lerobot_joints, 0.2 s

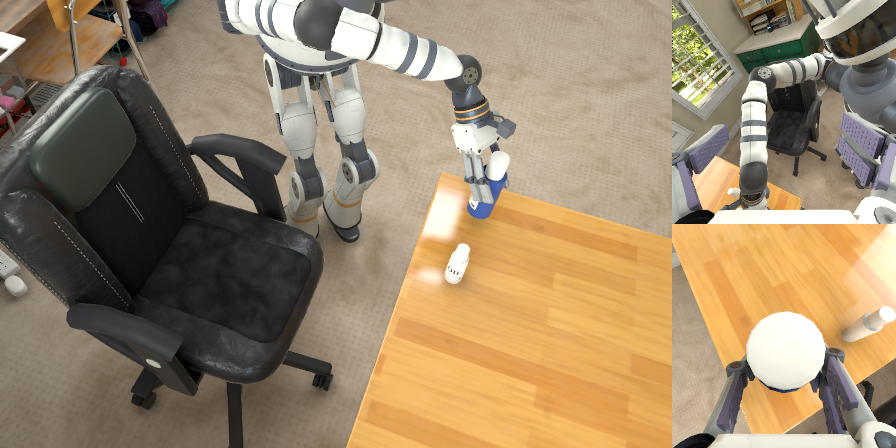R joints 140 -6 59 74 -89 -50 -110, 565 97 836, 57 15 -81, 26 -97 0, 50. L joints 154 57 98 91 -16 -83 118, 307 118 1187, -15 -87 -46, -87 33 -35, 120. Torso joints 367. Camera 1081 -514 1687, -52 27 -81, 42 91 4
{"right_j1.pos": 140.3, "right_j2.pos": -6.5, "right_j3.pos": 59.2, "right_j4.pos": 74.3, "right_j5.pos": -89.5, "right_j6.pos": -50.4, "right_j7.pos": -109.9, "right_grip.pos": 41, "left_j1.pos": 154.3, "left_j2.pos": 56.5, "left_j3.pos": 97.8, "left_j4.pos": 91.3, "left_j5.pos": -15.9, "left_j6.pos": -82.8, "left_j7.pos": 117.8, "left_grip.pos": 100, "t1.pos": 366.6}

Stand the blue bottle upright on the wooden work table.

{"right_j1.pos": 139.6, "right_j2.pos": -6.9, "right_j3.pos": 58.2, "right_j4.pos": 74.4, "right_j5.pos": -90.4, "right_j6.pos": -49.5, "right_j7.pos": -108.7, "right_grip.pos": 34, "left_j1.pos": 154.2, "left_j2.pos": 56.5, "left_j3.pos": 97.8, "left_j4.pos": 91.3, "left_j5.pos": -15.9, "left_j6.pos": -82.8, "left_j7.pos": 117.8, "left_grip.pos": 100, "t1.pos": 366.7}
